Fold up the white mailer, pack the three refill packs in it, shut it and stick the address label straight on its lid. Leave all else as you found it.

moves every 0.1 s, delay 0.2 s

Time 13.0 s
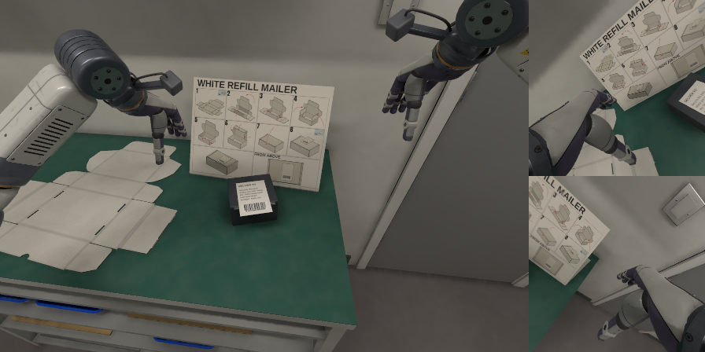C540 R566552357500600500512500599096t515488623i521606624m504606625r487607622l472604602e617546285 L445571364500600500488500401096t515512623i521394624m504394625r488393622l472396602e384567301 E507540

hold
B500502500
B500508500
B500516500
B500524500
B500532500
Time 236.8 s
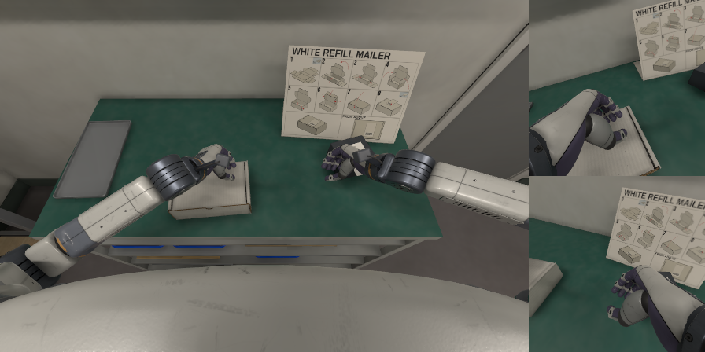C560 R543639334450587498501503600025t515527624i521566625m504567625r487568621l473569609e632576262 L475638335541591506509503400023t515472624i521434626m504434626r488433622l473432609e388611261 E500560

hold
R501500500
R505500499503500499500
R514500497509499496500
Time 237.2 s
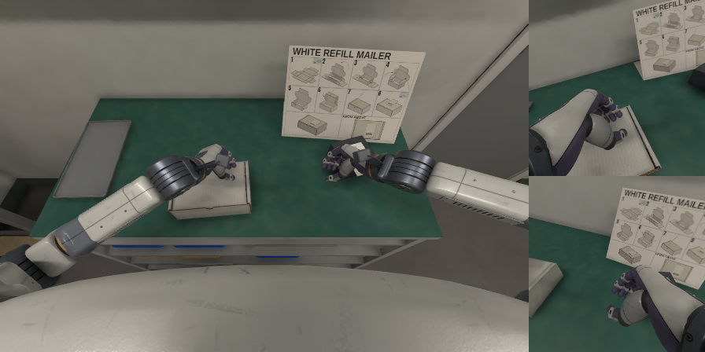C560 R544639334450587498501503600025t515527624i521566625m504567625r487568621l473569609e632576262 L475639335542591506509503400023t515472624i521434626m504434626r488433622l473432609e389611261 E500560

R523501494515499493500
R528501492518498492500
R529501492518498492500
R528501493518498493500
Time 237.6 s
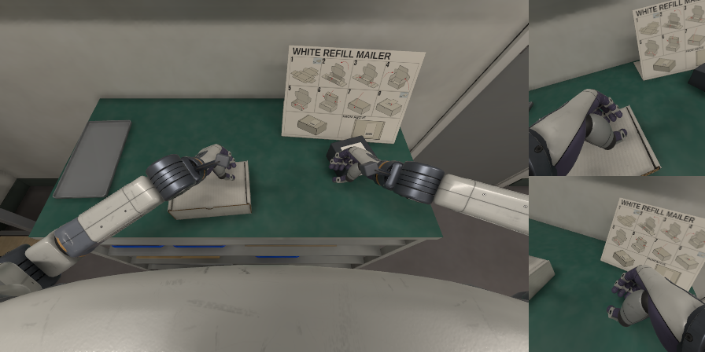C560 R552639333457589513499485599025t515527624i521566625m504567625r487568621l473569609e635573254 L475639335542591506509503400023t515472624i521434626m504434626r488433622l473432609e389611261 E500560

R528501493518498492500
R528501493518498492500
R528501493518498492500
R528502493518498492500
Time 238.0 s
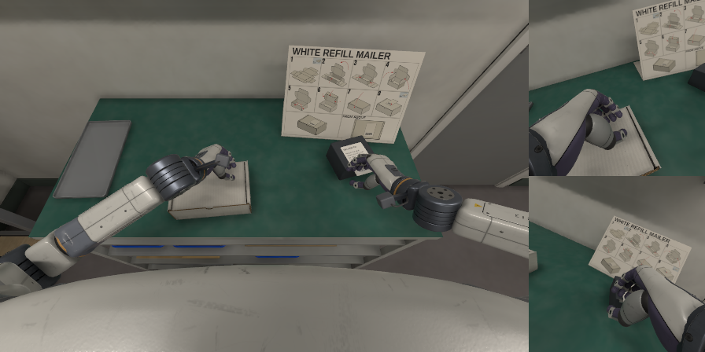C560 R564639331467588534494462592025t515527624i521566625m504567625r487568621l473569609e638568245 L475639335542591506509503400023t515472624i521434626m504434626r488433622l473432609e389611261 E500560

R528502494518498492500
R527502494518498492500
R526503495519498493500
R522507497519498495500
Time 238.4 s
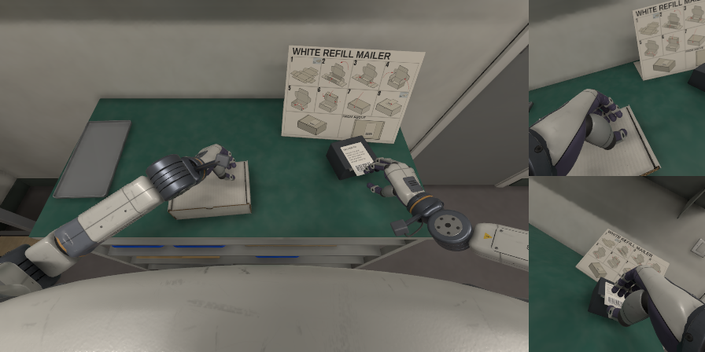C560 R574640329474581552487444582025t515527624i521566625m504567625r487568621l473569609e639565241 L475638335542591506509503400023t515472624i521434626m504434626r488433622l473432609e389611261 E500560

R515512502518499497500
R507519508519500500500
R500521510516500503500
R498514507509499503500
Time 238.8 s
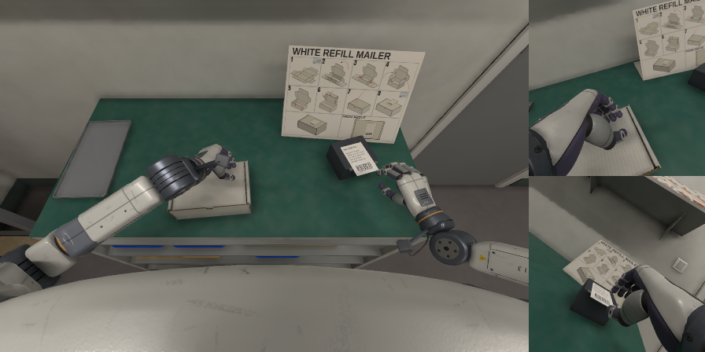C560 R583643330477564573482423561025t515527624i521566625m504567625r487568621l473569609e637573239 L475638335542591506509503400023t515472624i521434626m504434626r488433622l473432609e389611261 E500560

R499504503
hold
hold
R498507508504501500500e494514505
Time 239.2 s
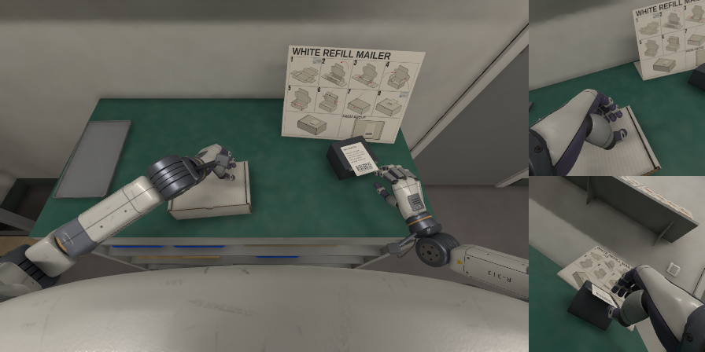C560 R582647332475557578483418555025t515527624i521566625m504567625r487568621l473569609e634580238 L475639335542591506509503400023t515472624i521434626m504434626r488433622l473432609e389611261 E500560

R496513517507501501500
R494513521506500502500
R495508518504500501500
R495504515
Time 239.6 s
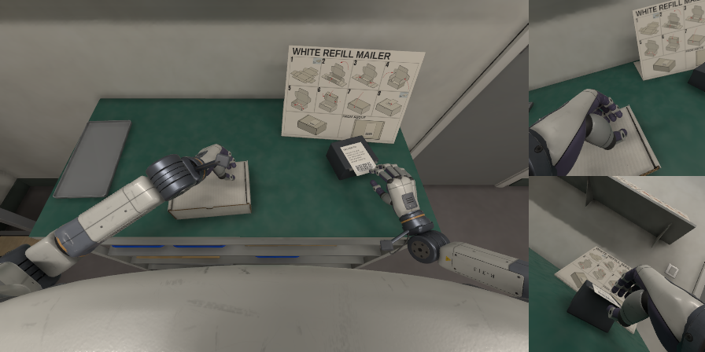C560 R581650337475552582485414549025t515527624i521566625m504567625r487568621l473569609e630588241 L475639335542591506509503400023t515472624i521434626m504434626r488433622l473432609e389611261 E500560

R495502512
R497500508
hold
hold
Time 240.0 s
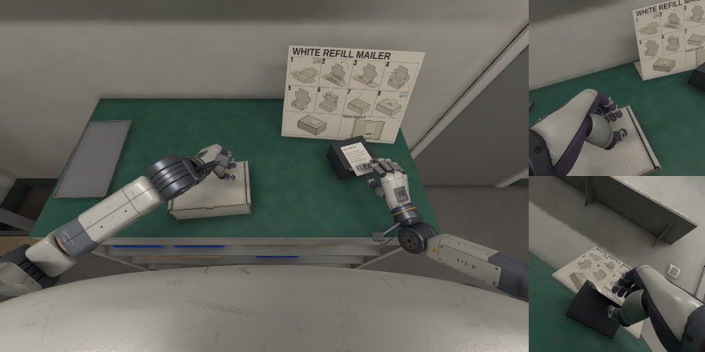C560 R579651343475550583485413548025t515527624i521566625m504567625r487568621l473569609e628592243 L475639335542591506509503400023t515472624i521434626m504434626r488433622l473432609e389611261 E500560

Rt500504500i500496500m500495500r500495500l500495500
hold
Rt500504500i500496500r500495500l500495500
Rt500504500i500495500m500495500r500495500l500494500
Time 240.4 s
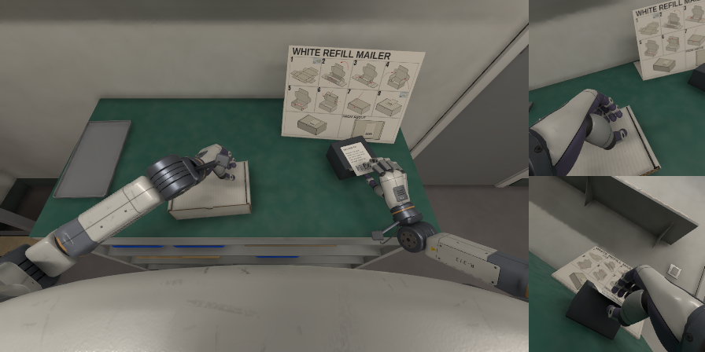C560 R579651343475550583485413548019t515529624i521564625m504563625r487564622l472566609e628592243 L475639335542591506509503400023t515472624i521434626m504434626r488433622l473432609e389611261 E500560

Rm500495500r500495500l500494500
Rt500503500i500495500m500495500r500495500l500494500
Rt500504500i500495500m500495500r500495500l500494500
Ri500495500m500495500r500495500l500494500
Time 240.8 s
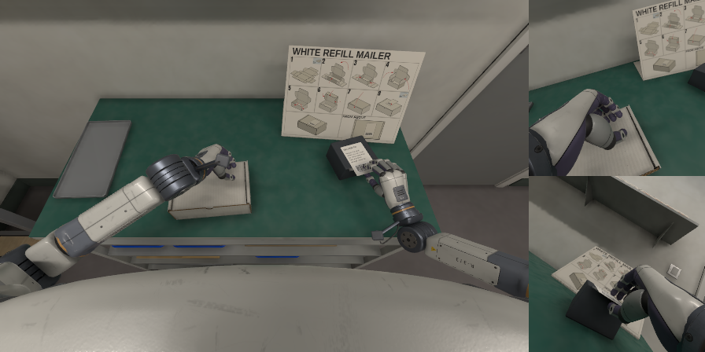C560 R579651343475550583485413548010t515533624i521559625m504558625r487558622l472559610e628592243 L475639335542591506509503400023t515472624i521434626m504434626r488433622l473432609e389611261 E500560

Rt500504500i500495500m500495500r500495500
Rt500504500i500495500m500495500r500495500
Rt500504500i500496500m500499500
Rt500506500i500499500
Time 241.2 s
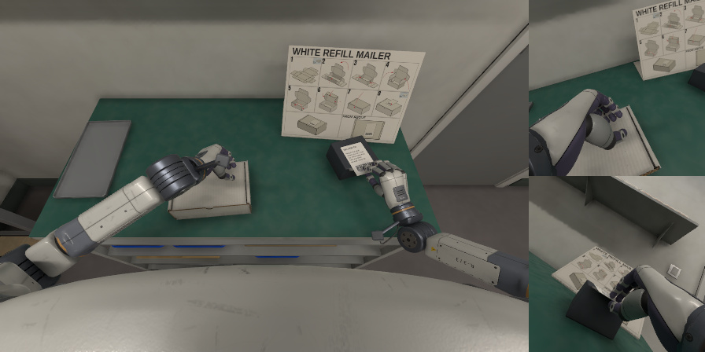C560 R579651343475550583485413548003t515536624i521554626m504553626r487553622l472553610e628592243 L475639335542591506509503400023t515472624i521434626m504434626r488433622l473432609e389611261 E500560

Rt501506498i500497498m500497498r500496500l500496500
Rt501511496i499494497m500495498
Rt502514494i499490496m501494497r501497499
Ri499492497r501496498
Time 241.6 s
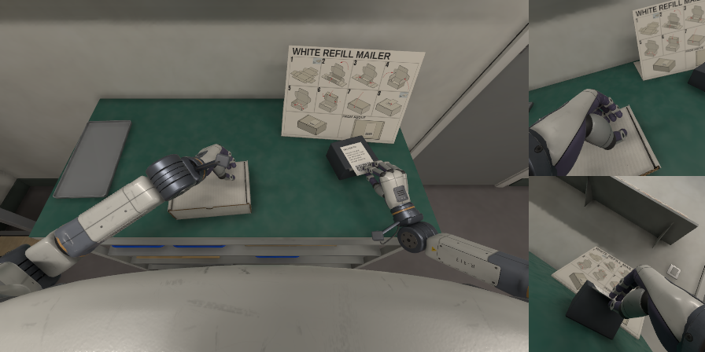C560 R579651343475550583485413548001t515537625i521553626m504553626r487550622l472551610e628592243 L475639335542591506509503400023t515472624i521434626m504434626r488433622l473432609e389611261 E500560

Rt501514495
Rm500495498r501497499
R500502499
R502502494
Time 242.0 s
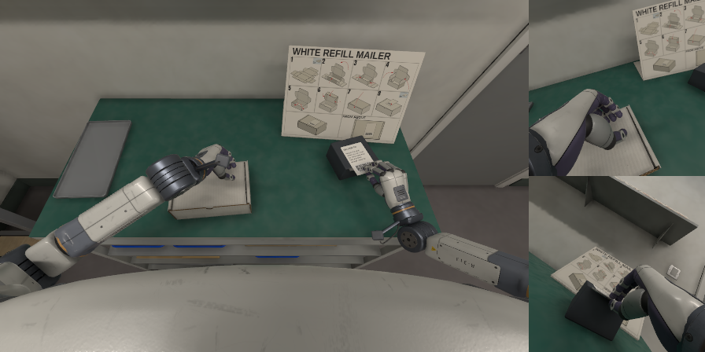C560 R579651343475550583485413547000t515539624i521552625m504552625r487550622l472549610e628592243 L475639335542591506509503400023t515472624i521434626m504434626r488433622l473432609e389611261 E500560

R504500487
R506498482
R507494477t501511496i499491497m501494497r501495498
R506485481t501512496r500497498
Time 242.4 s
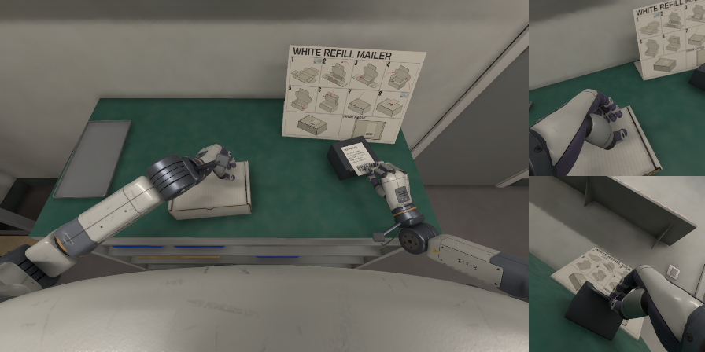C560 R580650340475550583485413547000t515540624i521552625m504552626r488550622l472549610e629591242 L475639334542591506509503400023t515472624i521434626m504434626r488433622l473432609e389611260 E500560

R504478487
R502470492
R501462495
R501455497
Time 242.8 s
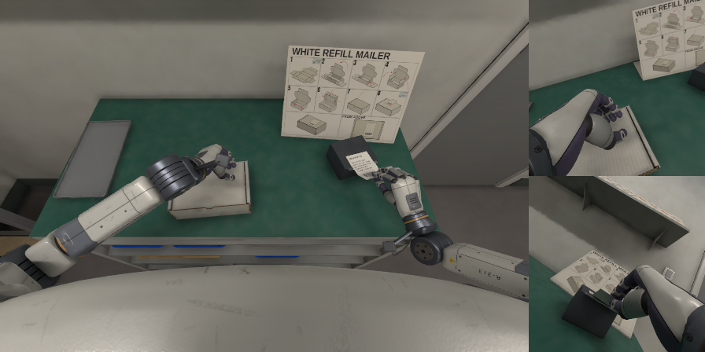C560 R582642333475550583485414548000t515540624i520551625m505551625r488547620l472549610e634580239 L475639335542591506509503400023t515472624i521434626m504434626r488433622l473432609e389611261 E500560

R500454500
R499469502
hold
R500499501
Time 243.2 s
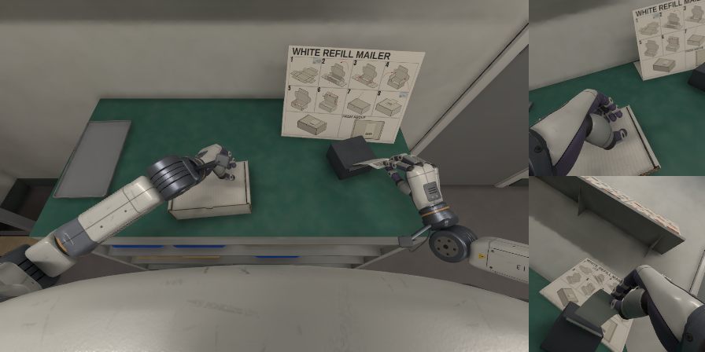C560 R582626333475550583485414548000t515540624i520551625m505551625r488547620l472549610e638566240 L475638335542591507509503400023t515472624i521434626m504434626r488433622l473432609e389611261 E500560

hold
hold
B500504500
B500515500
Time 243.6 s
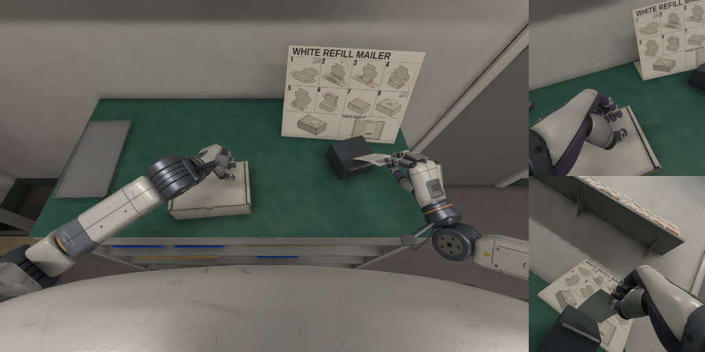C560 R582625333475550583485413548000t515540624i520551625m505551625r488547620l472549610e638566240 L475639335542591506509503400023t515472624i521434626m504434626r488433622l473432609e389611261 E500560

B500530500
B500545500
B500555500
B500560500
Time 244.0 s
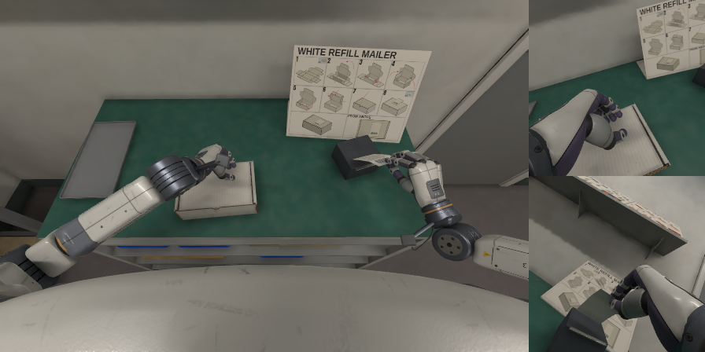C560 R581626333474550583485413548000t515540624i520551625m505551625r488547620l472549610e637566240 L475638335541591506509503400023t515472624i521434626m504434626r488433622l473432609e387611261 E500560

B500559500
B500551500
B500541500
B500526500
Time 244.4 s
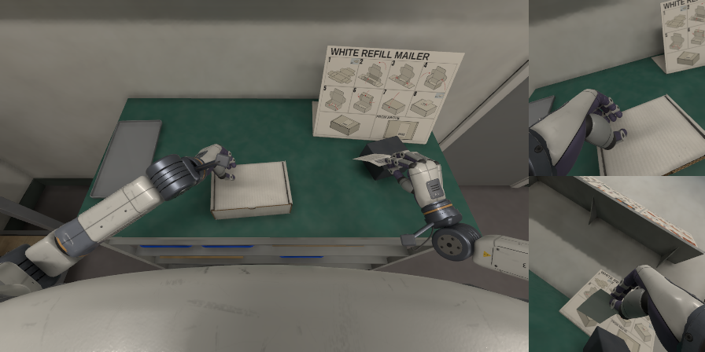C560 R582625333475550583485413548000t515540624i520551625m505551625r488547620l472549610e639566240 L476639335542591506509503400023t515472624i521434626m504434626r488433622l473432609e389611261 E500560

B500512500
hold
hold
hold
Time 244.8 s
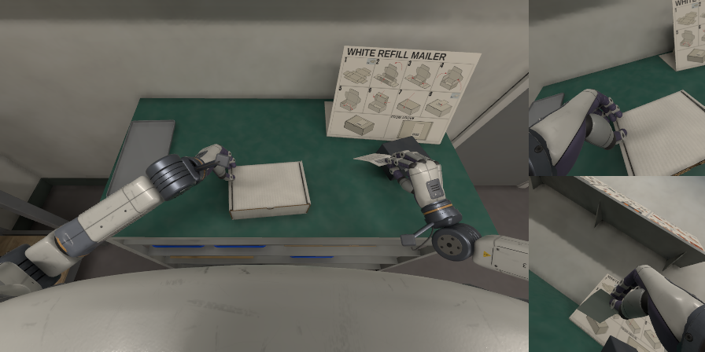C560 R582625333475550583485414548000t515540624i520551625m505551625r488547620l472549610e640566240 L476639335542590506509503400023t515472624i521434626m504434626r488433622l473432609e390611261 E500560

hold
hold
hold
hold
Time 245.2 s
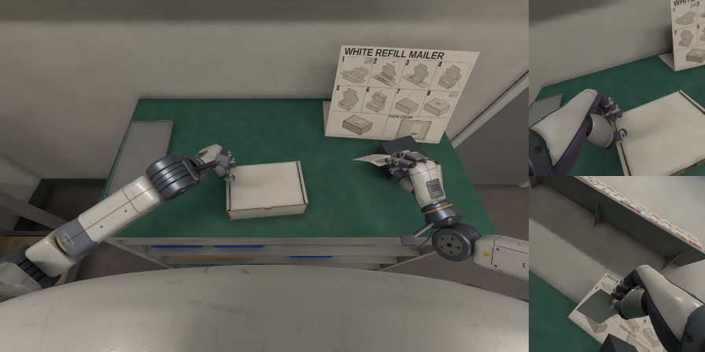C560 R582625333475550583485413548000t515540624i520551625m505551625r488547620l472549610e638566240 L475639335542591506509503400023t515472624i521434626m504434626r488433622l473432609e389611261 E500560

hold
R479500496500503500500
R457499493500506500500
R443498491500507500500
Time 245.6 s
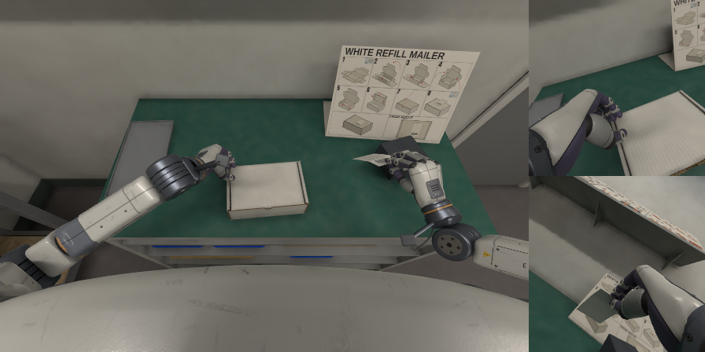C560 R579625333476550583485413548000t515540624i520551625m505551625r488547620l472549610e638567240 L475639335542591506509503400023t515472624i521434626m504434626r488433622l473432609e388611261 E500560

R446497491500507500500
R446498491500507501500
R446499492500507501500
R446500493500506500500
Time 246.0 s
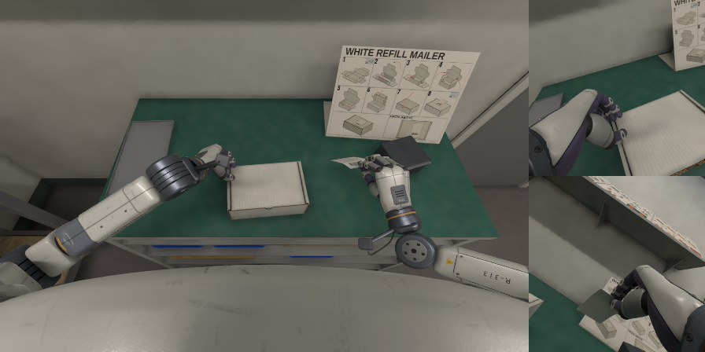C560 R557625329484550585491413549000t515540624i520551625m505551625r488547620l472549610e631586237 L475639335542591506509503400023t515472624i521434626m504434626r488433622l473432609e389611261 E500560

R445501494500504500500e461553500
R446502496500503500500e458548503
R447503497500502500500e455544503
R447505498500502500500e452540503
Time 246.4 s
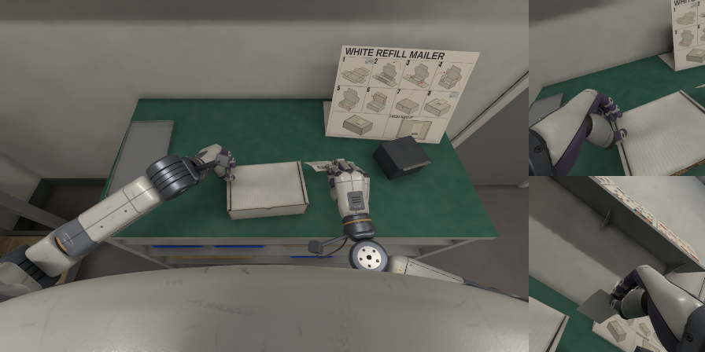C560 R538625327490550586495413550000t515540624i520551625m505551625r488547620l472549610e620604236 L475638335542591506509503400023t515472624i521434626m504434626r488433622l473432609e389611261 E500560

R448506499e452535505
R447506500e452530507
R450505501
R467503501
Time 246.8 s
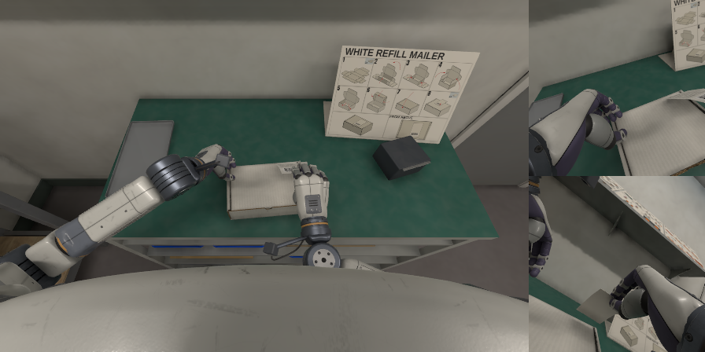C560 R514627326493550586496413550000t515540624i520551625m505551625r488547620l472549610e595624239 L475639335542591506509503400023t515472624i521434626m504434626r488433622l473432609e389611261 E500560

R487502500
hold
R502500500500499500500
R501500500
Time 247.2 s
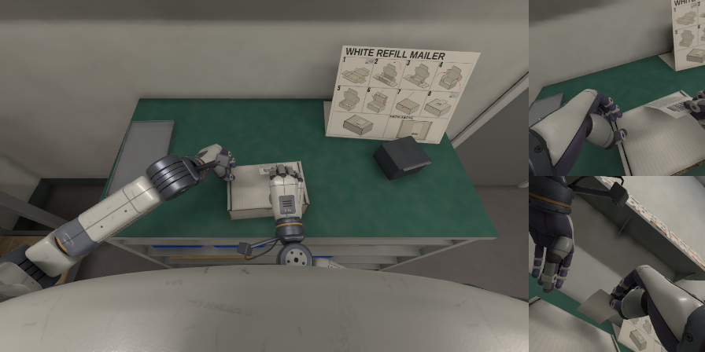C560 R506628327492550586496413550000t515540624i520551625m505551625r488547620l472549610e588627240 L475639335542591506509503400023t515472624i521434626m504434626r488433622l473432609e389611261 E500560

R500504499500500499500 L503501501
R500512498500500497500 L510502502500500501500
R501518496500500496500 L517502502500500502500
R502519493 L519502503500500503500
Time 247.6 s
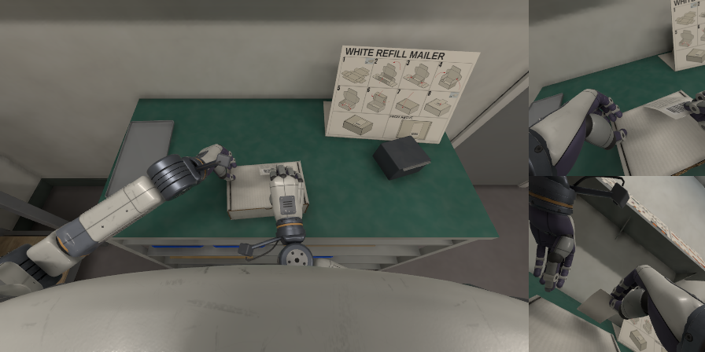C560 R506629326493550586495413550000t515540624i520551625m505551625r488547620l472549610e588627240 L476639335542591506509503400023t515472624i521434626m504434626r488433622l473432609e389611261 E500560

R502519491 L518503503500500503500
R501521490 L518503503499500503500
R501521490 L518503503
R501520491 L518502503500499502500
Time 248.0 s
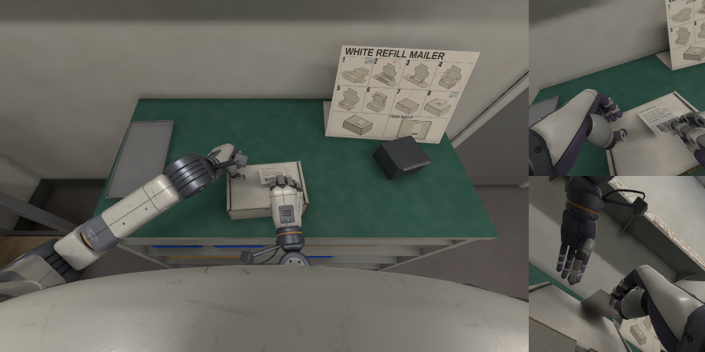C560 R506638323494550586492414550000t515540624i520551625m505551625r488547620l472549610e588627237 L484640336538592506509503400023t515472624i521434626m504434626r488433622l473432609e398616266 E500560

R501517493t502510496m499496498 L518503503500499503500
R500516494 L518503503
R500512495 L520504503499500504500
Rm500497499 L525507502499500508500e529505518
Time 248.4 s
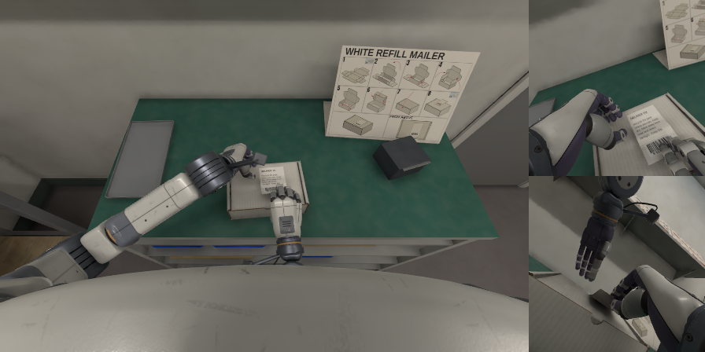C560 R507645320494550586492414550000t515540624i520551625m504551625r488547620l472549610e588627236 L491641338535594506509503400023t515472624i521434626m504434626r488433622l473432609e406619270 E500560

L530509503499500511500e536504522
L530510503499500511500
L524510502499500510500
L515510501500500507500
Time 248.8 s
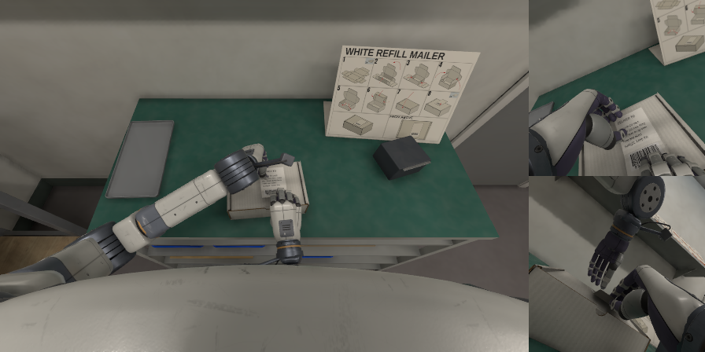C560 R507647319494550586492414550000t515540624i520551625m503551625r488547621l472549610e588627235 L502645339523597504509502400023t515472624i521434626m504434626r488433622l473432609e420621277 E500560

R500500500 L508511501500500505500
L502512500500500503500
L501509499500500502500
L500508498
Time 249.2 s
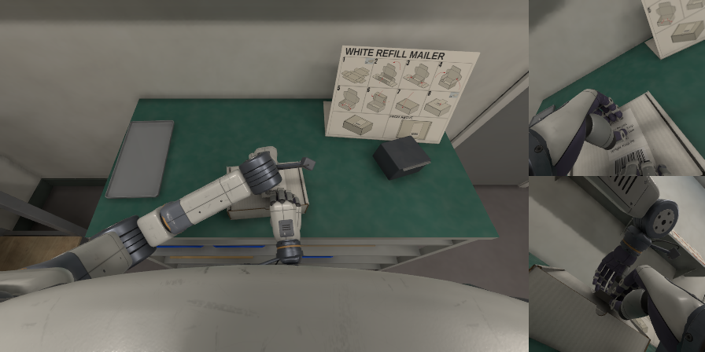C560 R507647319494550586492414550000t515540624i520551625m503551625r488547621l472549610e588627236 L506649339515599505509503400022t515472624i521434626m504435625r488433622l473432609e426622280 E500560

hold
Lm500499501
hold
R500499500500501500500t500509498i500494498m501498500 Lm500498501
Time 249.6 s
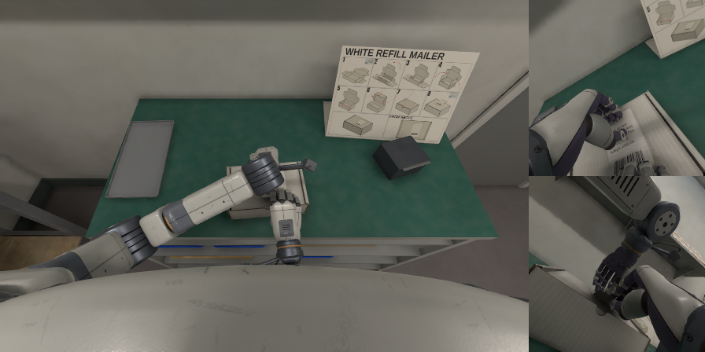C560 R507647319494550586492414550000t515539624i520551625m503551625r487548621l472549610e588627236 L506649340514599505509504400022t515472624i521434626m504435625r488433622l473432609e427622280 E500560

R500497501t500503499i500498499m500499500r500499500
R499494502t500499500i500501500m500501500r500501500l500501500
R499493502501500500500t500497499i500504500m499504499r500503500l500504500 Lm500498502
R499494501t500501499i500501500m500501499r500500499l500501500
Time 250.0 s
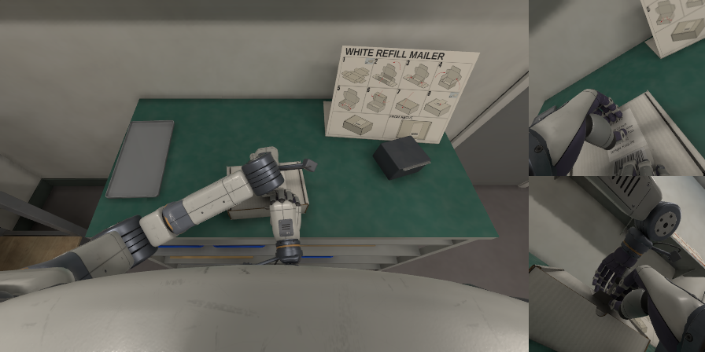C560 R507646320495550586492414550000t515537624i520550625m503550626r487549621l472549610e588627236 L506649339514599505509504400022t515472624i521434626m504435624r488434622l473432609e427622280 E500560

R500495499t500501499i500502500m500502500r500502500l500502500 Lt500500501
R500494497t500497499i500508500m500508500r500508500l500506500 Lm500497503
R500493496t500483499i500520500m500519500r499520501l500523500
R500492495t500475498i500525500m500523500r500524501l500529500 Lt499501500
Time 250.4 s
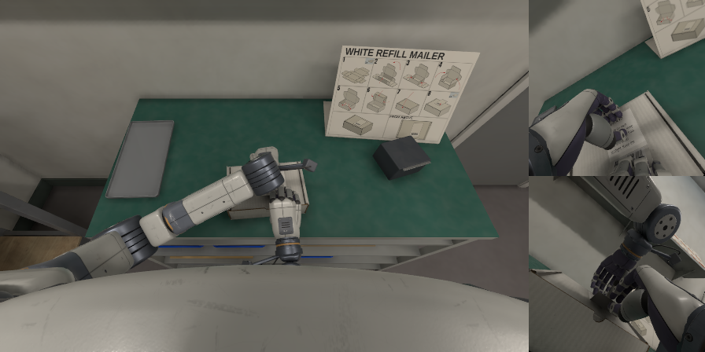C560 R507644320495549587492413549008t515531625i520554625m503554625r487552621l473553609e588627236 L506649339514599505509504400022t515472625i521434626m504435625r488434622l473432609e427622280 E500560

Rt500477497m501517500l500522500
R503497495499500500500t500484497m501511500r501511500l500511499 Lm500495503
R519498490496500501500t500491498r500507500 Lm500493503
R538498485493499502500t500494498i501501500e539480490 Lm500492503
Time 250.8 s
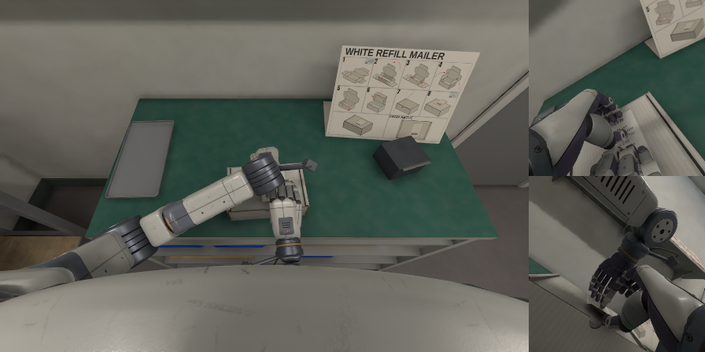C560 R507642320495549587492413548053t516508623i520577625m504576625r487574622l472580610e588627235 L506649339514599505509504400022t515473625i521434626m504438625r488434622l473432609e427622280 E500560

R550497489492498503500t496495499 L500507494499499502500t500498499m500491503
R552495500492498503500t493498499r500501500 L501507488499499504500t499496499
R548494516492497503500t494500500 L502507484499500504500t499498499m499493502
R546493527491496503500t497508501 L502507482498500503500
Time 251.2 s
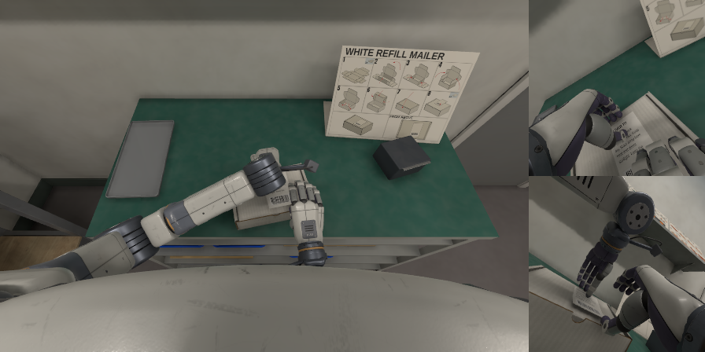C560 R523641317491557582495418556060t517504622i521579625m504580625r487580622l472581609e605617233 L506648338511599505510504401024t515472624i521434626m504431626r488434622l473432609e428622280 E500560

R545492532492496503500t500510502 L503507480498500503500m499502501
R545492531492496502500t501508502 L503507479498500503500t500501501m500504501e503502496
R545492531492496502500 L503506479497500504500m500506501
R542492531493496502500e529458516 L502506482497500504500m500508500
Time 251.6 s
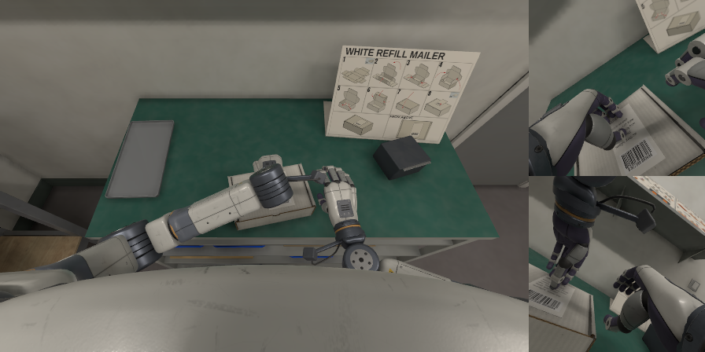C560 R541639327484565574494425565052t515513624i521579625m504580625r487580622l472581609e621602238 L508648331507600506509505401027t515472624i521434626m503425627r488434622l473432609e430623278 E500560

R527495521496498502500 L501506488m500510499
R511498508 Lm500511498
L499505496m501509498
Lm501507498
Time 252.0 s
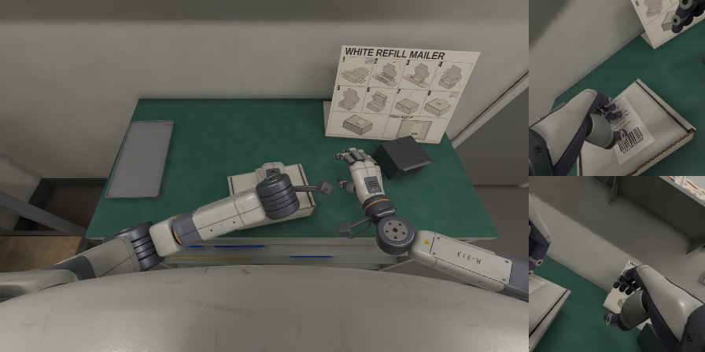C560 R553637335480570569494429570050t515514624i521579625m504580625r487580622l472581609e629591242 L508649326503600505509504401024t515473625i521434626m504432626r488434622l473432609e431624277 E500560

Lt500501500
L498499500t500514500i500489500m500488500r500490500l500489500
L495492499499500499500t500520499i500483499m500486500r500489500l500486500
L484486500500501498500t500517499i500484499m500485501r500489500
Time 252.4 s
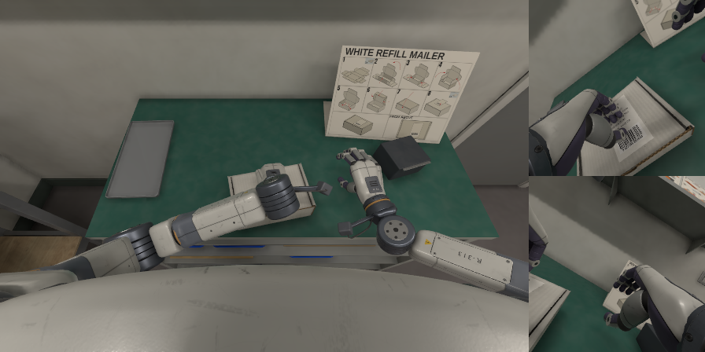C560 R553636335480570569494429570050t515514624i521579625m504580625r487580622l472581609e629591242 L508649326503600504509503400019t515471624i521434626m505439624r488433622l473432609e431624277 E500560

L468486500501502496500t500506500i500494500m500491501r500494500
L454489501501502494500t500499500l500499500
L448491501501503493500i500503501m500498500e439487483
L447491501502503493500i500502500e436480481
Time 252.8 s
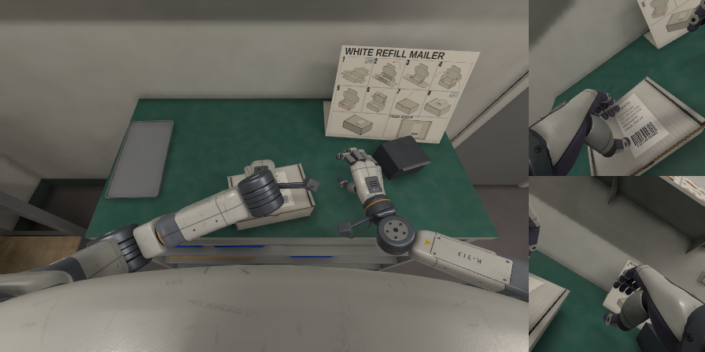C560 R553637335480569569494429570050t515514624i521579625m504580625r487580622l472581609e628591242 L499644325507600504508503400053t515488624i521418625m504422626r488421622l473418609e424623276 E500560

L447491501502503493500
L447491501501502493500
L447492501501503493500
L447492501502503494500
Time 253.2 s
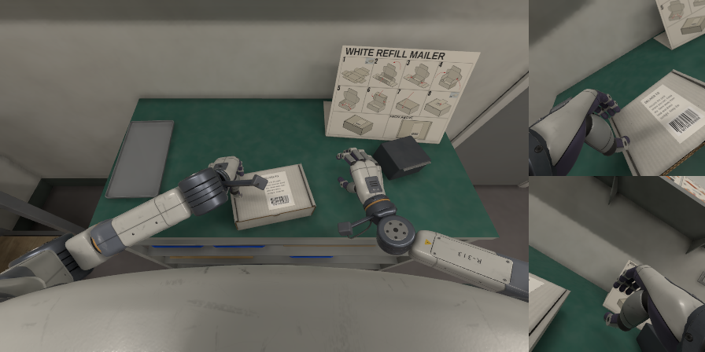C560 R553637335480569569494429570050t515514624i521579625m504580625r487580622l472581609e629591242 L476640326518598506504505400050t515486624i521421626m504421625r488421622l473418609e393613265 E500560

L446492502502503494500e445447471
L459493501501502495500e459453478
L478496501
R500501500499500500500
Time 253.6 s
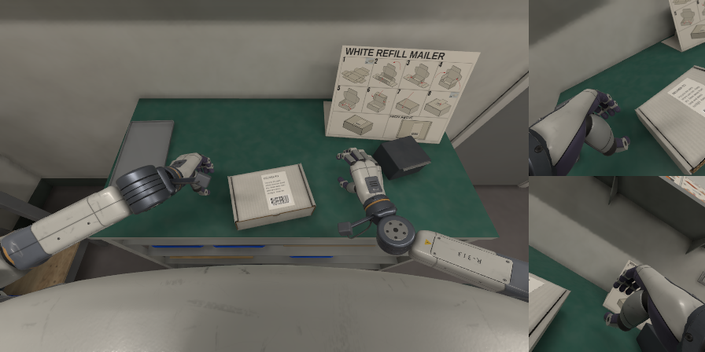C560 R553636335480569569494429570050t515514624i521579625m504580625r487580622l472581609e629591242 L456637327526596507500507400050t515486624i521421626m504421625r488420622l473418609e372594254 E500560

hold
hold
hold
L499500500500500499500
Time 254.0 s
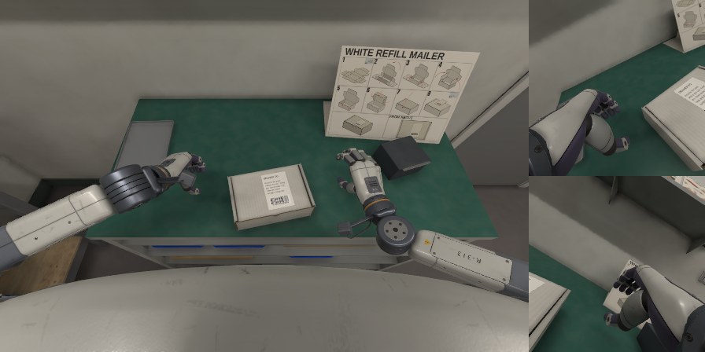C560 R553637335480570568494429570050t515514624i521579625m504580625r487580622l472581609e629591242 L454637327527596507500507400050t515486624i521421626m504421625r488421622l473418609e371592253 E500560

hold
hold
hold
hold
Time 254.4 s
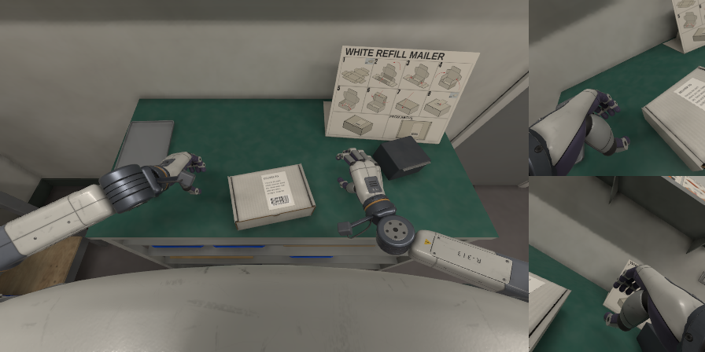C560 R553637335480570569494429570050t515514624i521579625m504580625r487580622l472581609e629591242 L454637327528596507500507400050t515486624i521421626m504421625r488421622l473418609e371592253 E500560

hold
hold
hold
hold
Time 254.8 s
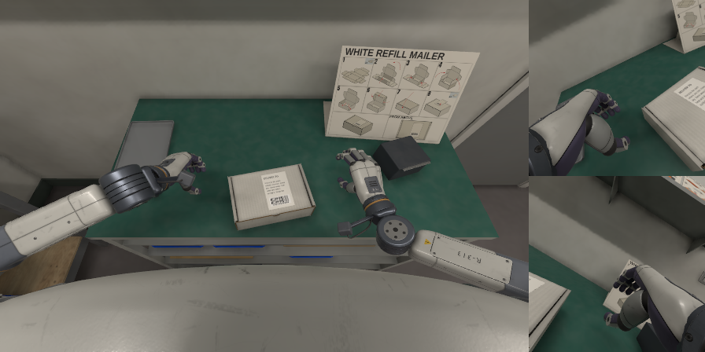C560 R553637335480570569494429570050t515514624i521579625m504580625r487580622l472581609e629591242 L454637327528596507500507400050t515486624i521421626m504421625r488421622l473418609e371592253 E500560

hold
hold
hold
hold
